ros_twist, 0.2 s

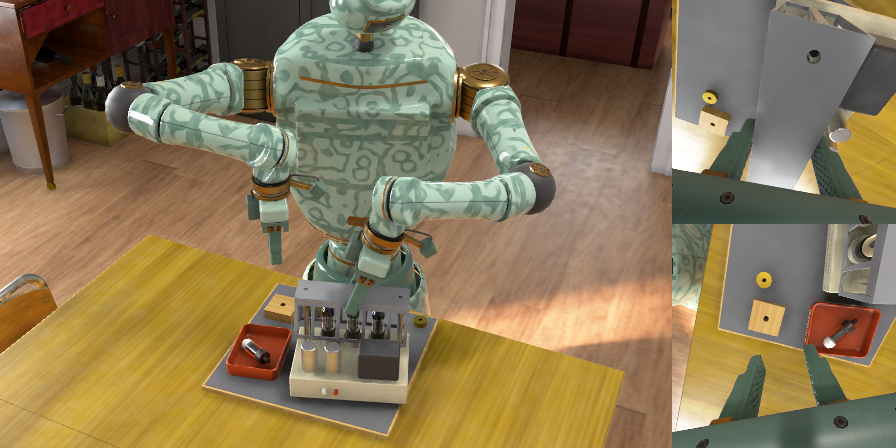R 471 -138 181, 0 0 -100, 97 23 0, 40. L 573 14 161, -1 -34 -94, 100 -2 0, 53. Base. Camera 1740 94 1042, -84 -8 -53, -9 100 0

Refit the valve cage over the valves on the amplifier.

right_twist: {linear: {x: 0.000, y: 0.000, z: 0.000}, angular: {x: 0.00, y: 0.00, z: 0.00}}
right_gripper: {position: 0.040}
left_twist: {linear: {x: -0.002, y: 0.004, z: -0.033}, angular: {x: 0.00, y: 0.00, z: 0.00}}
left_gripper: {position: 0.040}
cmd_vel: {linear: {x: 0.000, y: 0.000}, angular: {z: 0.00}}
